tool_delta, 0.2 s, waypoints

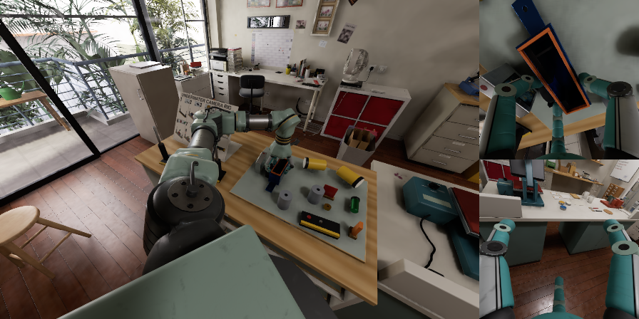R 466 392 -457, 80 29 52, 46 25 -85, 142, tips 0 -82 147, 71 41 147, -71 41 147. L 169 517 527, -1 100 0, 86 0 -52, 58, tips 0 42 147, 28 -19 146, -28 -20 145. Base. Head 63 41. Camera 596, 0 66 75, 100 0 0

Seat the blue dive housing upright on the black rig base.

R500500500500500500500 L479488442500500487485t500483496i493511497m507513497 B500500500
